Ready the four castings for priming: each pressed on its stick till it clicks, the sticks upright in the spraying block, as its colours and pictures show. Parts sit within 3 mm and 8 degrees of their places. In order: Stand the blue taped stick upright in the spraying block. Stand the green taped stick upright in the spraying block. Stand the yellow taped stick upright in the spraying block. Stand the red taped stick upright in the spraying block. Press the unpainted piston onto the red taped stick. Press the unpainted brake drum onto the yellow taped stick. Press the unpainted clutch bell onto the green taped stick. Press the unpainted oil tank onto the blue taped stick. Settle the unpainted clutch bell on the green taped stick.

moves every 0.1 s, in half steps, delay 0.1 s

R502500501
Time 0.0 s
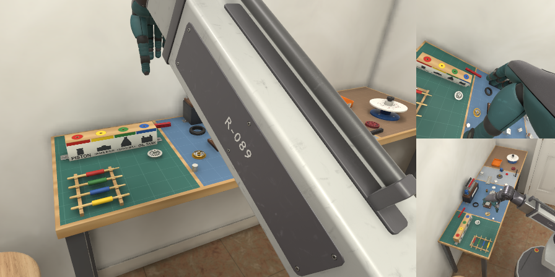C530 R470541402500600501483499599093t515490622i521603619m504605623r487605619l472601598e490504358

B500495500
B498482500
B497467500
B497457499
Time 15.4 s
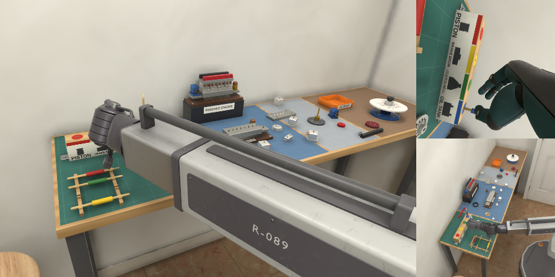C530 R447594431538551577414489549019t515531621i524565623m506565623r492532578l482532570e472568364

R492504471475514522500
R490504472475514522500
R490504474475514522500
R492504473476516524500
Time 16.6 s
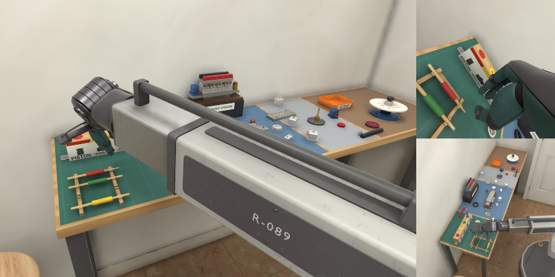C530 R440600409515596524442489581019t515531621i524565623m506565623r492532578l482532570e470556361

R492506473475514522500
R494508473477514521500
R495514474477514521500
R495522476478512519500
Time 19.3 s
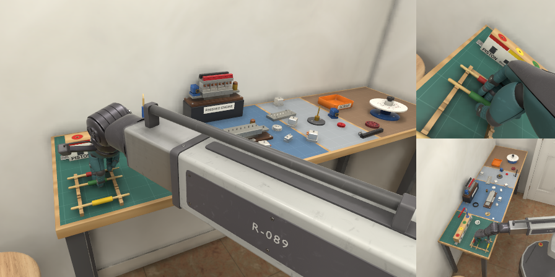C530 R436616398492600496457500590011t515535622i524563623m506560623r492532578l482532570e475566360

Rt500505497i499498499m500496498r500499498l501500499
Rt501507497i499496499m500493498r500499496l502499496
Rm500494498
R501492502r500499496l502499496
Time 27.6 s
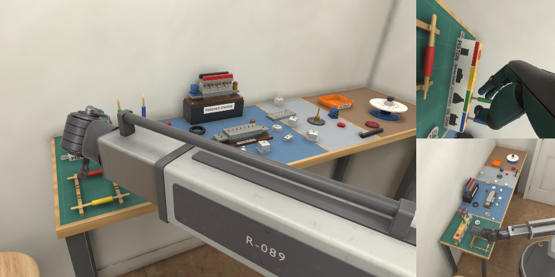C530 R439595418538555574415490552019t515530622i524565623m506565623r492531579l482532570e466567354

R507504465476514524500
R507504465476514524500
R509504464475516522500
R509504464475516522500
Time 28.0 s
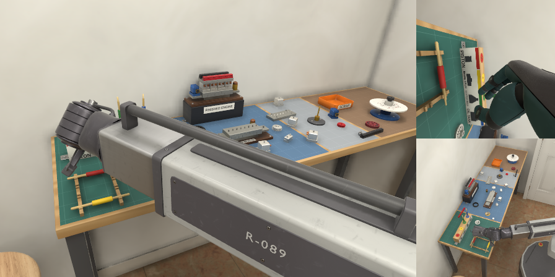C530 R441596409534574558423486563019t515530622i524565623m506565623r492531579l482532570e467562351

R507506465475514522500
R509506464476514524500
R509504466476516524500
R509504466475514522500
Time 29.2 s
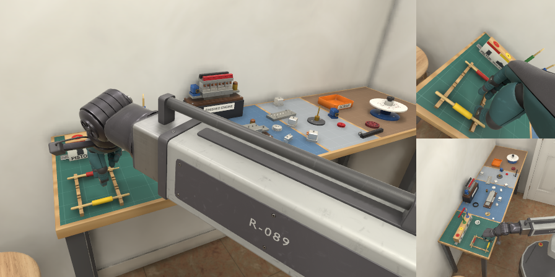C530 R444603382497600501455497589019t515530622i524565623m506565623r492531579l482532570e481555344

R504534493493504506500
R502522499499502502500
hold
hold
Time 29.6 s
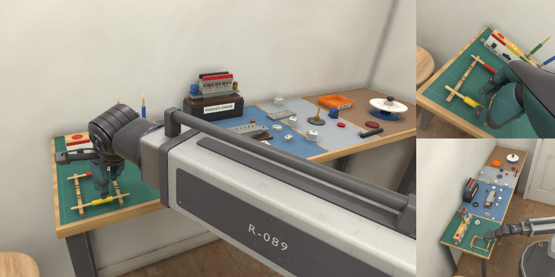C530 R445609380492600497458500591019t515530622i524565623m506565623r492531579l482532570e484560343

hold
R503516503
R503534503498498501500
R502532501
R502520501
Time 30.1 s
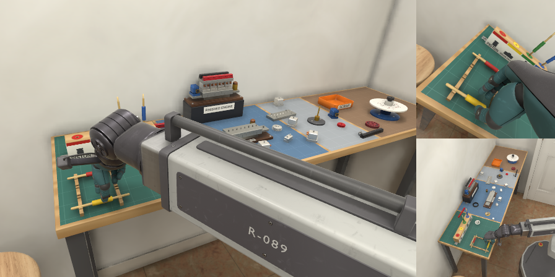C530 R445612380492600496457500590019t515530622i524565623m506565623r492531579l482532570e484563344

R501512502
R501508502
hold
hold
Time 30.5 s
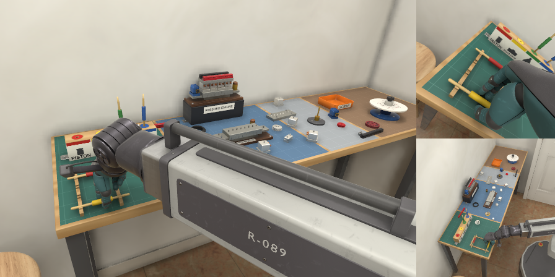C530 R445616380492600496457500590019t515530622i524565623m506565623r492531579l482532570e484565344

hold
Rt500503500i500495499m500497500
Rt500505500i500494499m500496500
Rm500496500
Rt500504500i500501500m500496500
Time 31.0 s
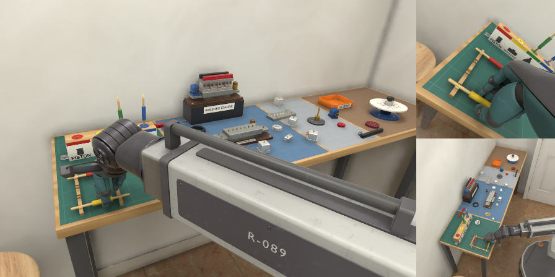C530 R445616380492600496457500590013t515534622i524560622m506562623r492531579l482532570e484565344

Rt500504500i500503500m500496500
R502500501m499500500
Rt500503499i500498500m500498499r500500499
Rt500507497i499495499m500496498r500499496l501499497
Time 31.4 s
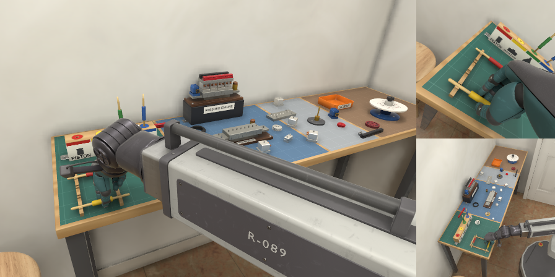C530 R445616380492600496457500590011t515536622i524563622m506561623r492531579l482532570e484565344

R501496504i499495499m500494498l502499496
R501488504t500507497i499496499r500499496
R501472502r500499496l502499496
R501454504502500499500r500499496l501499496
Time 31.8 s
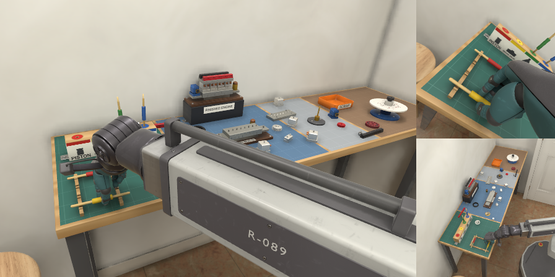C530 R445614380492600496457500590008t515537622i523560622m506560623r492530575l483531566e484564344

R496450514509496493500r500499496l501499496
R489460526517490485500r500499496l501499496
R485470535524486481500r500499496
R484476538526484480500r500499496l500500498
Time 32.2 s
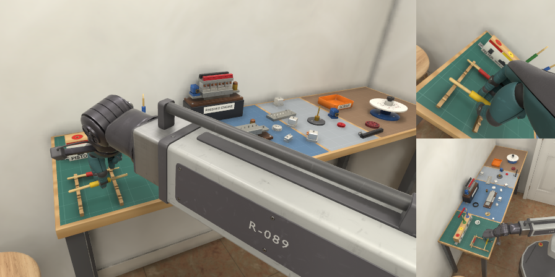C530 R444604384500600505452496588008t515537621i523560622m506560623r492529570l484530561e481557344

R482480538528484480500r500499496l500501498
R484482540528484480500
R484482540526484480500
R484482540528486480500r500500497l500501499
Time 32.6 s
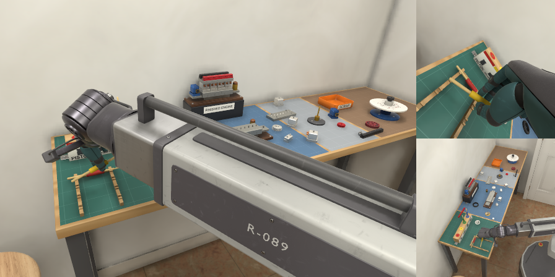C530 R440599393514596526440487579008t515537621i523560622m506560623r492528567l484530558e474556346

R484482538528486480500
R484482538528484480500
R486484539526484480500
R486484539526484480500
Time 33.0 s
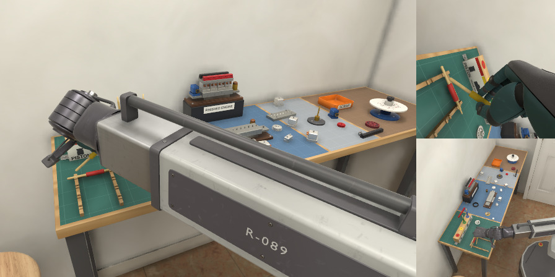C530 R436595402524585547429482568008t515537621i523560622m506560623r492528565l483531557e468557348

R486484539528484480500r499501498
R486484539528484480500
R486484539526484480500
R486484539526486480500
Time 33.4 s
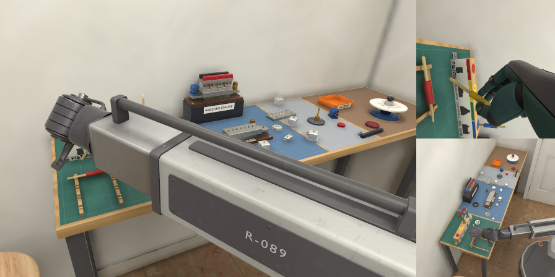C530 R433591412530569566419482555008t515537621i523560622m506560623r492528564l483531556e464559351

R488484539528486480500
R488484539528484480500
R486486539526484480500
R487486541526484480500
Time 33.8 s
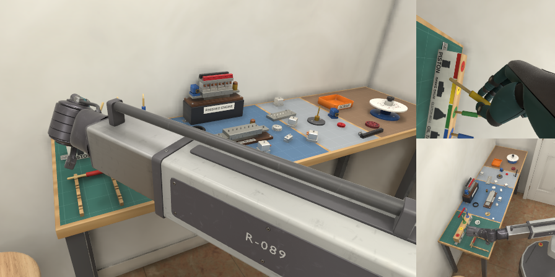C530 R430586421531549582410486542008t515537621i523560622m506560623r492528564l483531556e461562355

R489484541528484480500
R489484543528484480500
R489488543526484480500
R491490542524486481500
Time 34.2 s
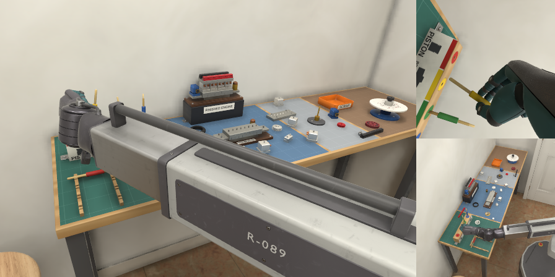C530 R427582430526526593404494529008t515537621i523560622m506560623r492528564l483531556e461566361

R494498539519488486500
R500514537512492492500m499494498
R504520528507496496500
hold
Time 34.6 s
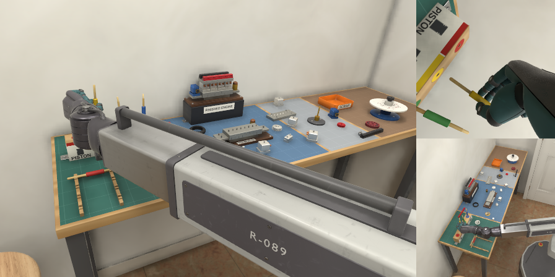C530 R425583438521512597402500521008t515537621i523560622m506559623r492528564l483531556e461571368

hold
hold
hold
R501504502499500496500
R500508500498500492500
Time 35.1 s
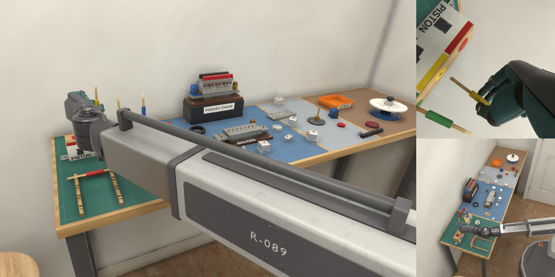C530 R425584439521511597402500521008t515536621i523560622m506559623r492528564l483531556e462573369

R500510500497500490500
R500510500499500490500
R502510499
R502510501
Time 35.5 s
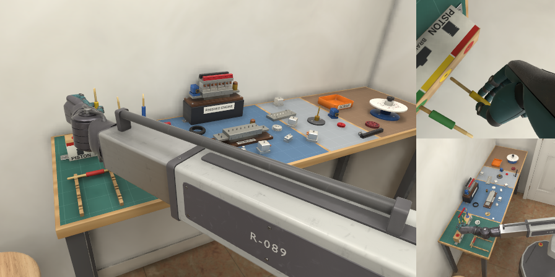C530 R425586439521510597402507521008t515536621i523560622m506559623r492528564l483531556e461573369

R502510501
R501510502
Rt499507498i500497500
hold
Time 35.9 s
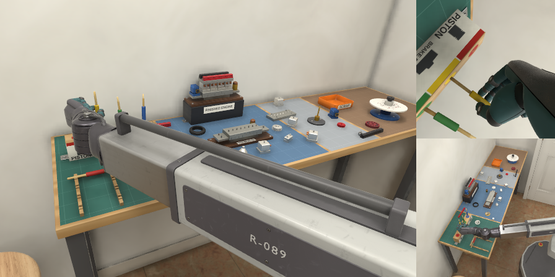C530 R425588439521510597402508521008t515536621i523560622m506559623r492528564l483531556e461575369

hold
hold
R502508501
R502516501
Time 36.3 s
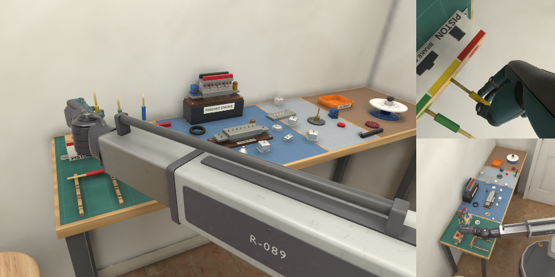C530 R425588439521510597402508521008t515536622i523560622m506558623r492528564l483531556e461575369

R502520501
R502520501
R501516502
R501512502
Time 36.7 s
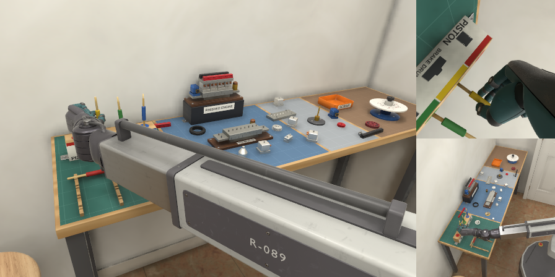C530 R425592439521510597402508521008t515536622i523560622m505558623r492528564l483531556e461579369

hold
hold
hold
Rt500504499i500499500m500498499
Rt499500500i500499500m500501500r500500501
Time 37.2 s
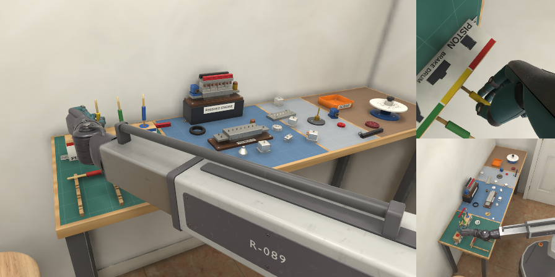C530 R425594439521510597402508521008t515536622i523560622m505558623r492528564l483531556e461580369

Rt500499500i500501500r500500501
Rr500500499
Rt500499500i500502501m500501500r500500499
Rt500499500
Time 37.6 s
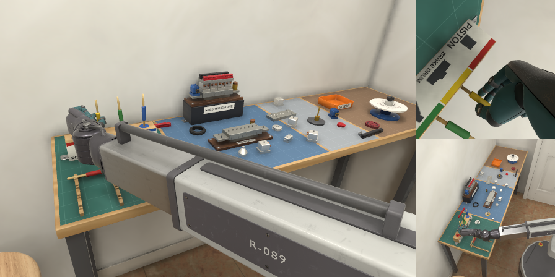C530 R425594439521510597402508521011t515534622i523560622m506560623r492528565l483531557e461580369

Rt500496500i500504501m500504500
Rm500504500r500500503l500500503
Rm500504500r500500505l500500505
Rr499502508l500500509
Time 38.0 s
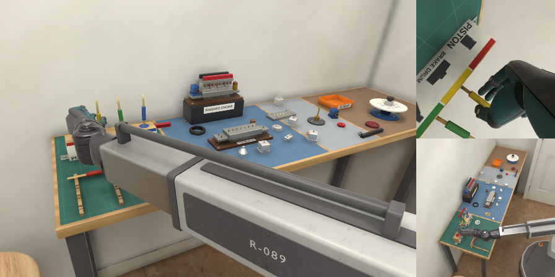C530 R425594439521510597402508521018t515531622i523564623m506564623r492528567l483531558e461580369

Rm501501500r499502507l500500505
Rr500501503l499501507
R500496494r500501503l499501506
R498492478r500501503
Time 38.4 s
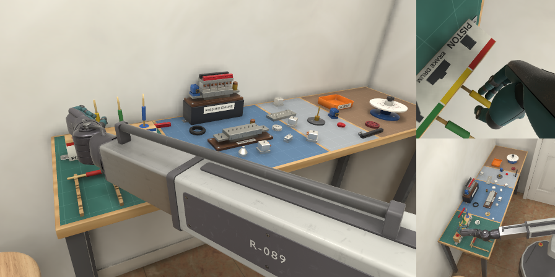C530 R425594439521510597402508521020t515530622i523565623m506565623r491530574l482531565e461580369

R493490462497502503500
R493490452490506509500r500501501l501501502
R496494457485508515500
R503500474481512520500
